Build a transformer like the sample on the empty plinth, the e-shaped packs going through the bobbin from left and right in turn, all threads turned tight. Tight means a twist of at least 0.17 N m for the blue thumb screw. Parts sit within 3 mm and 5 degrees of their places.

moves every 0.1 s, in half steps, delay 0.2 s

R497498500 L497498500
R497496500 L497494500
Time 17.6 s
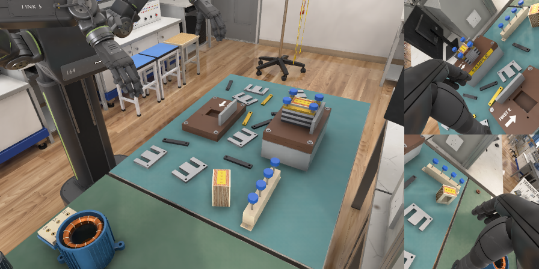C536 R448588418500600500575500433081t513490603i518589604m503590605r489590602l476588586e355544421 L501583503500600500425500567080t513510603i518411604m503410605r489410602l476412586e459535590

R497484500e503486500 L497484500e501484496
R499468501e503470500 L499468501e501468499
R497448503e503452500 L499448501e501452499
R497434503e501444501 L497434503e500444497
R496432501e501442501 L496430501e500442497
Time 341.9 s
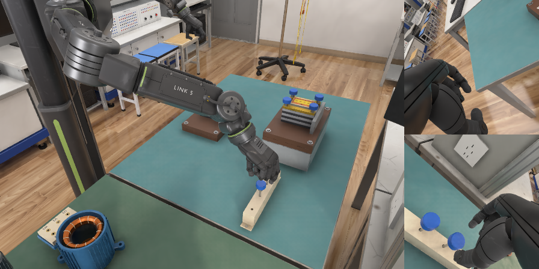C536 R531631377500600500585500447024t512514605i513565606m506537562r491534555l482533550e442557387 L488614588500600500404500528016t514480590i514441592m505464562r492466555l482467550e404553635

hold
hold
R499498504e507494501
hold
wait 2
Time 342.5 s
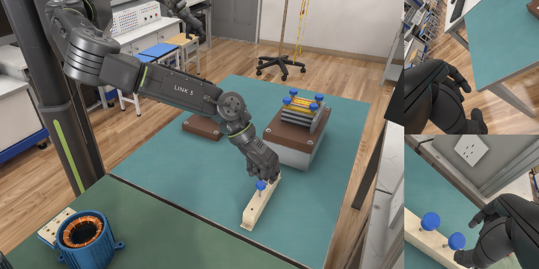C536 R531632377500600500585500447024t512514605i513565606m506537562r491534555l482533550e442557387 L488615588500600500404500528016t514480590i514441592m505464562r492466555l482467550e404553635

hold
hold
R497506500
R497514500
R499524501
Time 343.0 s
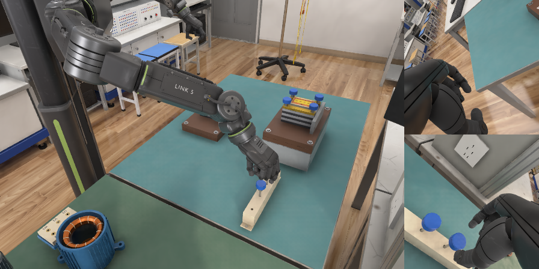C536 R531632377500600500585500447024t512514605i513565606m506537562r491534555l482533550e442556387 L488614588500600500404500528016t514480590i514441592m505464562r492466555l482467550e404554635

R499528501
R499528501
R497524500
hold
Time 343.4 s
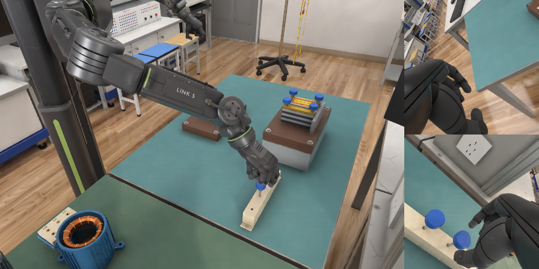C536 R531635377500600500585500447024t512514605i513565606m506537562r491534555l482533550e444557387 L488614588500600500404500528016t514480590i514441592m505464562r492466555l482467550e404554635

hold
hold
R499500501
hold
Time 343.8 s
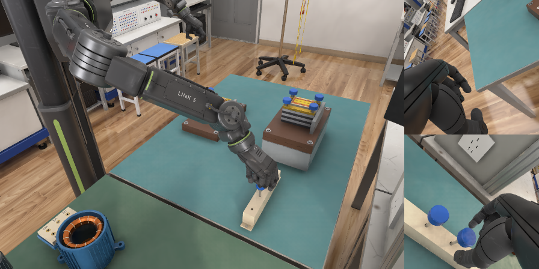C536 R531638377500600500585500447024t512514605i513565606m506537562r491534555l482533550e445558388 L488614588500600500404500528016t514480590i514441592m505464562r492466555l482467550e404554635

hold
Rt500505500i500494500
hold
Rt500505500i500494500
Rt500505500i500493500
Rt500504500i500493500
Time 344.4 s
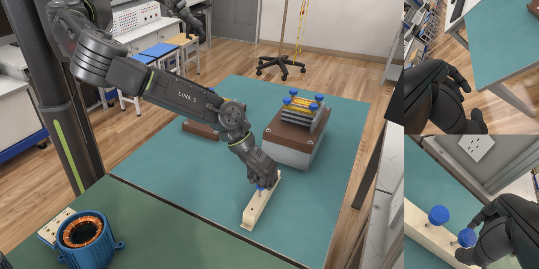C536 R531638377500600500585500447018t512518605i513560606m506537562r491534555l482533550e445558388 L488614588500600500404500528016t514480590i514441592m505464562r492466555l482467550e404554635

Rt500504500i500493500
Rt500503499i500495498
Rt501510497i502489496m500500499r500500498l500500499
Rt502517495i503483494m500500497l500500498
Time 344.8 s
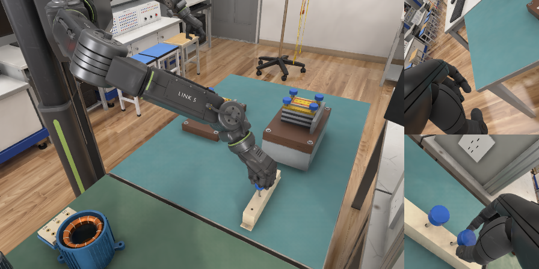C536 R532638377500600500585500447013t512520605i512555606m506537562r491534555l482533550e445558388 L488614588500600500404500528016t514480590i514441592m505464562r492466555l482467550e404554635

Rt502520494i503483494r500500497
Ri503483494m500500497l501500498
Rm500500497r500500498l501501498
R497494500t501518495r500500498
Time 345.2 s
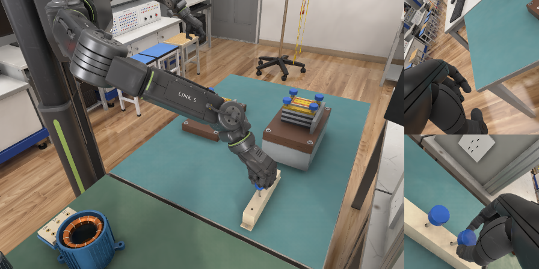C536 R531638377500600500585500447011t513521604i513553605m506537559r491534553l482533548e445558388 L488614588500600500404500528016t514480590i514441592m505464562r492466555l482467550e404554635

R497486500m500500497r500500498l500500498
R497474500
R499458501t502518495m500500498r500500498l500500498
R499444501m500500498r500501498
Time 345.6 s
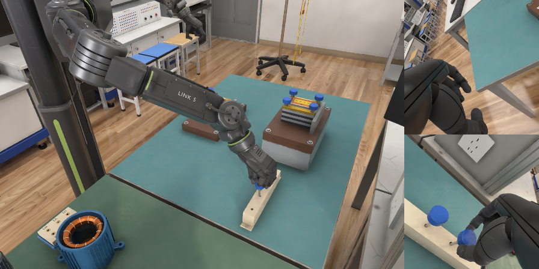C536 R531637377500600500585500447011t512522604i514553605m506537556r492534551l482534546e445558388 L488614588500600500404500528016t514480590i514441592m505464562r492466555l482467550e404554635

R497430500
R499426501
R497430503500498500500t503518495m500501499r500501499l500501499
R497438511
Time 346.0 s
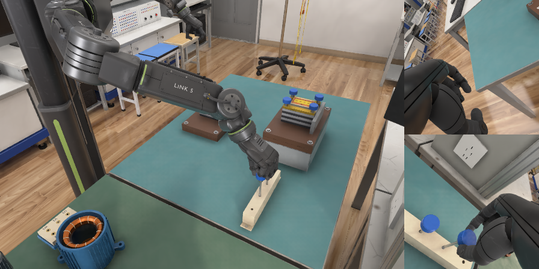C536 R531629377500600500585500447011t512522604i514553605m506537554r492534549l482534544e442556386 L488614588500600500404500528016t514480590i514441592m505464562r492466555l482467550e404554635

R494448523
R493456535500498500500e489484497
R491460548500496500500r500501499
R490466555500496500500
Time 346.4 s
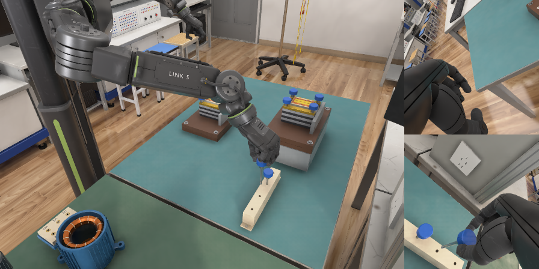C536 R531619379500600500585500448011t513522604i514553605m506538553r492535548l482535543e439554385 L488614588500600500404500528016t514480590i514441592m505464562r492466555l482467550e404554635

R490476558500494500500
R487484569500494500500
R484490589500492500500
R481492612500492500500
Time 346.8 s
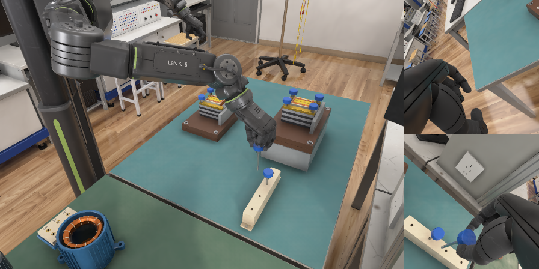C536 R530615387500600500586500450011t513522604i514553605m506538553r492536547l482535543e437552384 L488614588500600500404500528016t514480590i514441592m505464562r492466555l482467550e404554635

R477492633500490500500
R475492646501488501500e530486516
R474492653501488501500e542484523
R472492654501488501500e552482530
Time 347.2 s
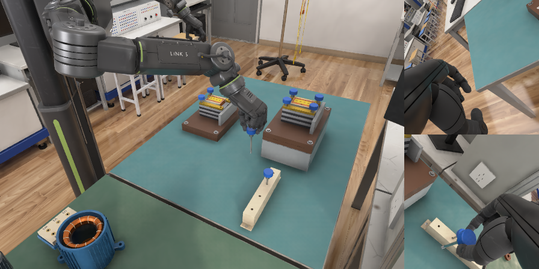C536 R528613402500600499588499453011t513522604i514553605m506538553r492536547l482535543e438552385 L488614588500600500404500528016t514480590i514441592m505464562r492466555l482467550e404554635

R474494655500488500500e558482536
R474494655501486501500e566486544
R474494655501486501500e573484554
R472492654501488501500e577482564
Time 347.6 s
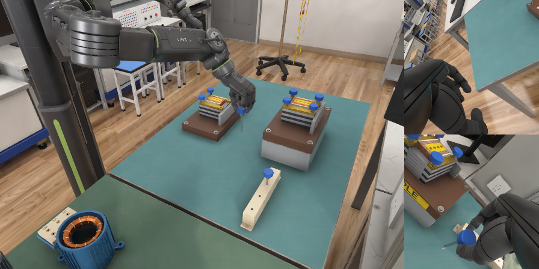C536 R524612429500600499591499460011t513522604i514553605m506538553r492536547l482535543e445549389 L488615588500600500404500528016t514480590i514441592m505464562r492466555l482467550e404554635

R472494654500488500500e580480573
R472492654501488499500e581466588
R474492655501486499500e583452607
R472492651501488501500e576438616
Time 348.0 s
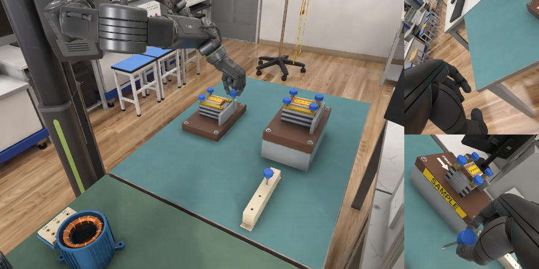C536 R520612454500600499594500466011t513522604i514553605m506538553r492536547l482535543e457547398 L488615588500600500404500528016t514480590i514441592m505464562r492466555l482467550e404554635

R474492644501488501500e567442622
R477496630501490501500e554454615
R480500607500490500500e540464604
R485506576e528476579
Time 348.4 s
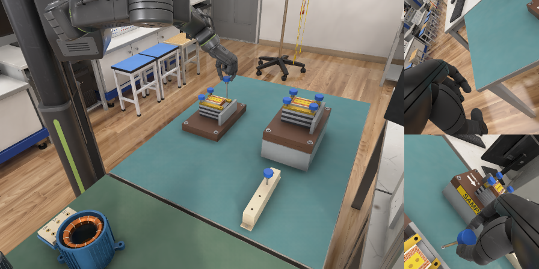C536 R516611478500600500596500472011t513522604i514553605m506538553r492536547l482535543e470538415 L488615589500600500404500528016t514480590i514441592m505464562r492466555l482467550e404554635

R490510547e518490555
R493510524e510496530
R496508510
hold
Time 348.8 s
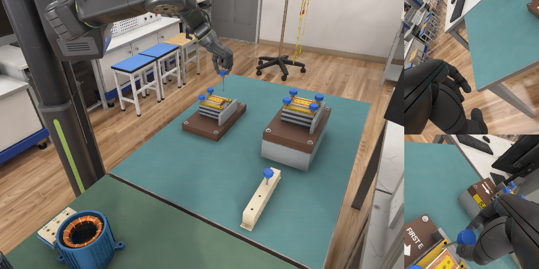C536 R514612490500600499597500475011t513522604i514553605m506538553r492536547l482535543e475534429 L488615589500600500404500528016t514480590i514441592m505464562r492466555l482467550e404554635

hold
hold
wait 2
R499498496t503518495
R499498493
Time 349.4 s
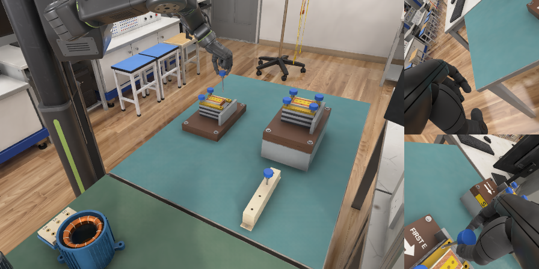C536 R514613491500600500597500476011t513522604i514553605m506538553r492536547l482535543e476534431 L488615589500600500404500528016t514480590i514441592m505464562r492466555l482467550e404554635

hold
hold
hold
hold
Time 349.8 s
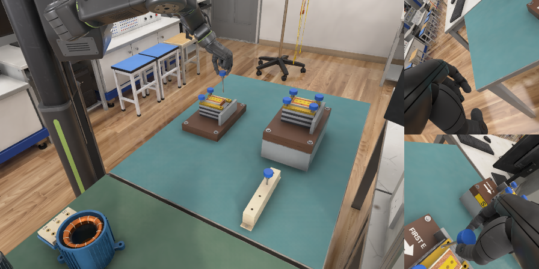C536 R514612491500600500597500476011t514522604i514553605m506538553r492536547l482535543e476534430 L488615589500600500404500528016t514480590i514441592m505464562r492466555l482467550e404554635

R506502494
R513504490497500503500
R521508485496500504500
R526508480494498506500
R526510480494500506500
R523512483
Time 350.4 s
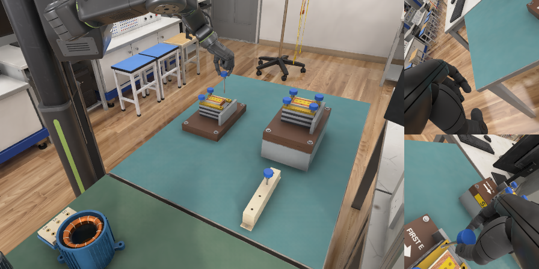C536 R516613490499600499597501476011t514522604i514553605m506538553r492536547l482535543e476534430 L488615589500600500404500528016t514480590i514441592m505464562r492466555l482467550e404554635

R514514489497500503500
R507514493
hold
hold
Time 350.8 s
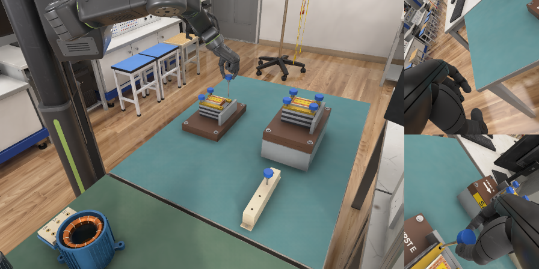C536 R520615487496600496597503476011t514522604i514553605m506538553r492536547l482535543e476536430 L488615589500600500404500528016t514480590i514441592m505464562r492466555l482467550e404554635

R497502497
hold
hold
hold
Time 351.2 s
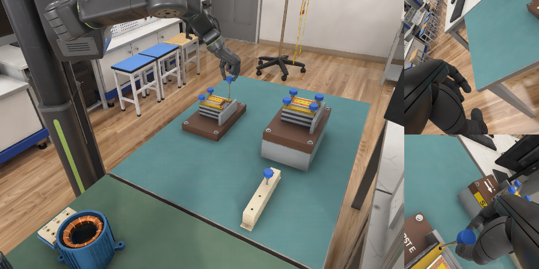C536 R520616487496600496597503476011t514522604i514553605m506538553r492536547l482535543e476536430 L488615589500600500404500528016t514480590i514441592m505464562r492466555l482467550e404554635

R499500499
R499504499
R499506499
R499510499t501518494
R499512499
R497514497
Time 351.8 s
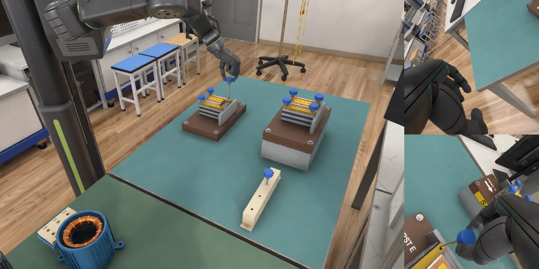C536 R520617487496600496597503476011t514522604i514553605m506538553r492536547l482535543e477537430 L488615589500600500404500528016t514480590i514441592m505464562r492466555l482467550e404554635

R497514497
R497514497
R499514499
R499514499
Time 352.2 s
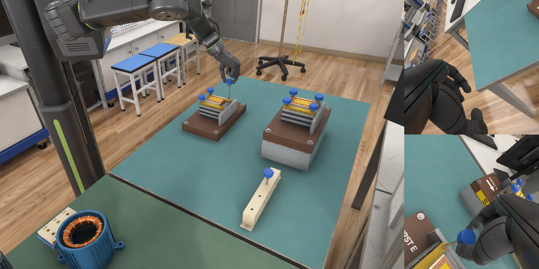C536 R520619487496600496597503476011t514522604i514553605m506538553r492536547l482535543e477538431 L488615589500600500404500528016t514480590i514441592m505464562r492466555l482467550e404554635

R499514499
R497514497
R497512497
R497514497e503504506
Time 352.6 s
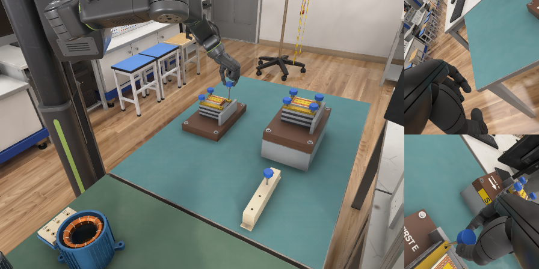C536 R520622487496600496597503476011t514522604i514553605m506538553r492536547l482535543e477540431 L488615589500600500404500528016t514480590i514441592m505464562r492466555l482467550e404554635

R499514499
R499514499
R497514500
R499514499
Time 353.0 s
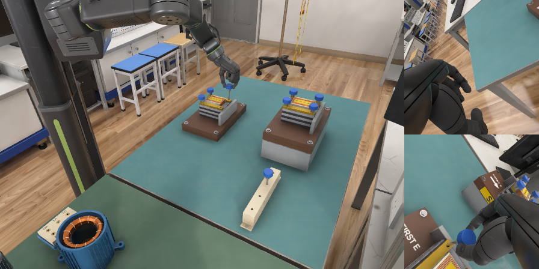C536 R520624487496600496597503476011t514522604i514553605m506538553r492536547l482535543e478541432 L488615589500600500404500528016t514480590i514441592m505464562r492466555l482467550e404554635

R499514499
R499512499
R497512497
R497514497
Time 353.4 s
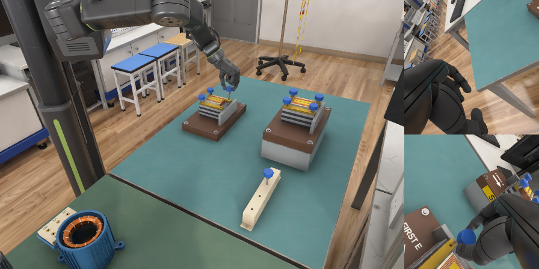C536 R520626487496600496597503476011t514522604i514553605m506538553r492536547l482535543e478542432 L488615589500600500404500528016t514480590i514441592m505464562r492466555l482467550e404554635

R497514497
R499514499
R499514499
R499514499t500518495
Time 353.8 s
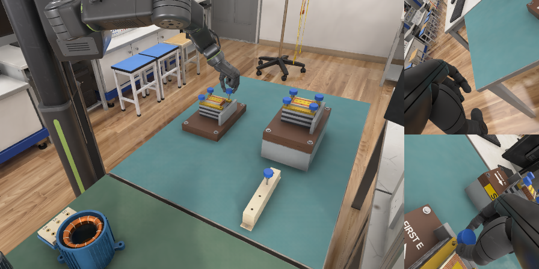C536 R520628487496600496597503476011t514522604i514553605m506538553r492536547l482535543e479544433 L488615589500600500404500528016t514480590i514441592m505464562r492466555l482467550e404554635

R497514497
R497512497
R497508497
hold
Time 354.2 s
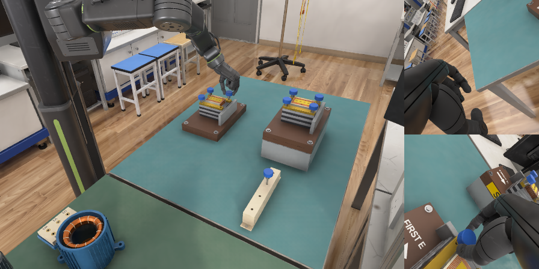C536 R520631487496600496597503476011t513522604i514553605m506538553r492536547l482535543e479545433 L488615589500600500404500528016t514480590i514441592m505464562r492466555l482467550e404554635

hold
hold
R497500497500516500500
R497500497500530500500e507506524
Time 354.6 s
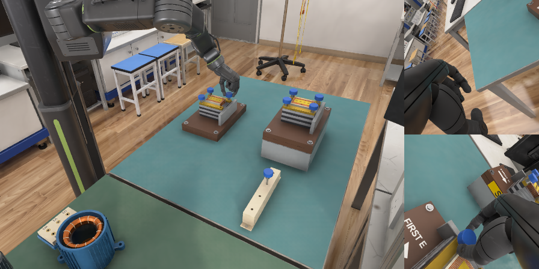C536 R520632487496600496597503476011t513522604i514554605m506538553r492536547l482535543e479546433 L488615589500600500404500528016t514480590i514441592m505464562r492466555l482467550e404554635

R499500499500544500500
R499500499500548500500
R497500497500550500500e508500540
R497500497500548500500t504518495e508492548
